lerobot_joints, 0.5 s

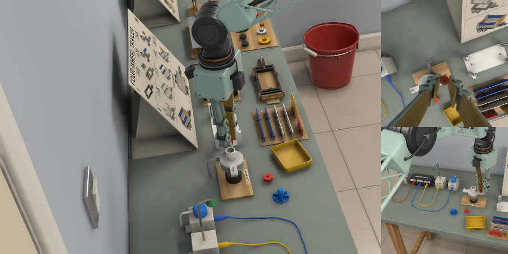R joints 18 61 58 0 61 -169, 1005 -308 117, 0 0 -100, -47 -88 0, 23. Torso joints 165. Camera 1065 984 1196, 2 -78 -62, -99 8 -14
{"j1.pos": 17.6, "j2.pos": 61.2, "j3.pos": 58.0, "j4.pos": 0.1, "j5.pos": 61.0, "j6.pos": -169.3, "grip.pos": 13, "t1.pos": 165.0}

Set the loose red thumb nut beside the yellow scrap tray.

{"j1.pos": 17.6, "j2.pos": 61.1, "j3.pos": 57.9, "j4.pos": 0.1, "j5.pos": 61.3, "j6.pos": -169.3, "grip.pos": 22, "t1.pos": 165.1}
